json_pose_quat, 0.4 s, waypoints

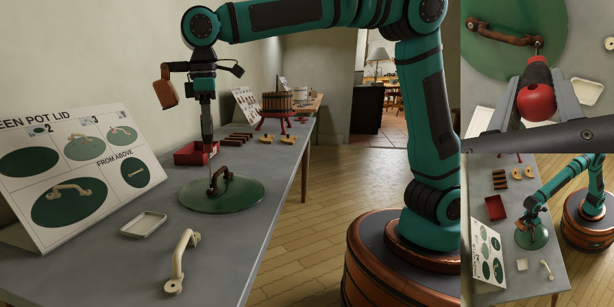R 806 -78 206, 0 0 -100, 17 99 0, 31. Camera 924 527 319, -27 -92 -28, -96 29 -5
{"arm": {"position": [0.806, -0.078, 0.206], "rotation": [0.001, 0.086, 0.996, -0.001], "gripper": 0.031}}

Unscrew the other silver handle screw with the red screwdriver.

{"arm": {"position": [0.807, -0.081, 0.204], "rotation": [-0.002, -0.365, 0.931, -0.001], "gripper": 0.022}}
